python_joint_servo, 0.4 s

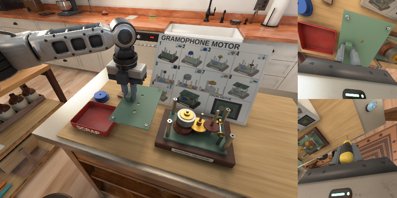R joints 127 65 -99 94 -73 113 -134, 403 -365 324, 2 -1 -100, -25 -97 1, 29. L joints 91 47 -86 100 90 -94 -125, 458 207 144, 1 0 -100, 3 -100 0, 18. Torso joints 485. Base. Head 18 41. Camera 121 27 456, 72 24 -66, 31 -95 0
right.servo_j([2.221, 1.137, -1.729, 1.642, -1.276, 1.970, -2.345])
right.gripper.move(0.029)
left.servo_j([1.580, 0.816, -1.505, 1.751, 1.578, -1.639, -2.180])
left.gripper.move(0.018)
torso.move(0.485)
base.move(0.000, 0.000, 0.000)
head.move(0.318, 0.715)

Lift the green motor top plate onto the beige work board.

right.servo_j([2.223, 1.139, -1.727, 1.644, -1.275, 1.973, -2.345])
right.gripper.move(0.019)
left.servo_j([1.417, 0.822, -1.540, 1.736, 1.451, -1.499, -2.214])
left.gripper.move(0.000)
